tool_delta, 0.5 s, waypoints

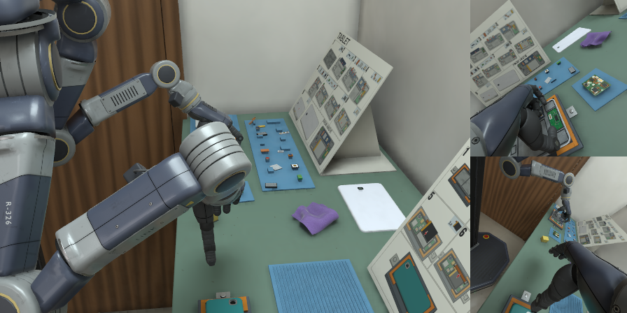R -52 444 629, -1 100 9, -5 -9 100, 96, tips 15 -12 123, 21 106 124, 4 106 125, -13 107 122, -28 104 102. L -56 517 1067, 3 100 -9, -100 2 -7, 31, tips 16 -16 108, 16 -79 109, 6 -43 74, -10 -41 65, -21 -39 59. Base. Camera 559, -1 44 90, 100 3 0

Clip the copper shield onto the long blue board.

R500500500t500500500i500500500m500500500r500500500 L500500500500500500540t499527515i499474514m500500500r500500501l500500500 B500500500
